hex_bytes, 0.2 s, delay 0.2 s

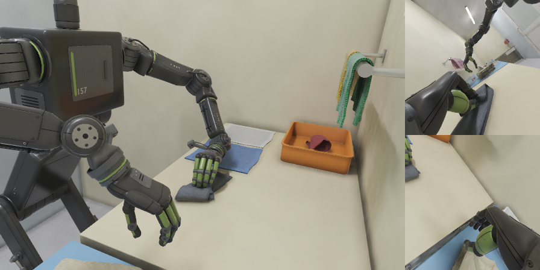R -79 364 458, 1 100 0, 100 -1 5, 34, tips 15 22 124, 21 71 125, 4 71 126, -12 72 121, -27 73 109. L 5 445 792, -23 68 -70, 22 74 64, 2, tips 15 -36 126, 20 -51 126, 3 -53 126, -13 -48 122, -27 -49 110. Base. Camera 1293, 2 34 94, 100 -5 0

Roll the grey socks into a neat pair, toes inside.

800800800800800800A428008008008008008008008008008008008008008008008027E07F3800800800C217FE8678098007967FA7FD7CC7FB8007CF7FC8027C37FF800800800
